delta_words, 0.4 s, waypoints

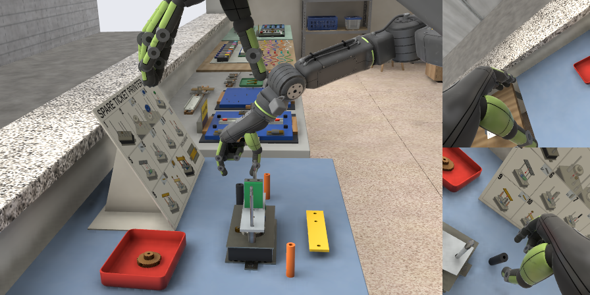R 25 419 1041, 0 100 0, -99 0 11, 31, tips 15 15 124, 15 79 125, 6 43 74, -10 40 66, -21 39 59. L -19 104 554, 0 100 0, 100 0 -5, 96, tips 15 12 123, 21 -106 124, 4 -106 125, -13 -107 122, -28 -104 102. Base. Camera 513, -1 33 94, 100 3 0

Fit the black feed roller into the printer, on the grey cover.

R right 1 down 20 tipleft 1 open 1t500500500m500500500r500500499l500500500 L right 0 tipaway 0 B499500500
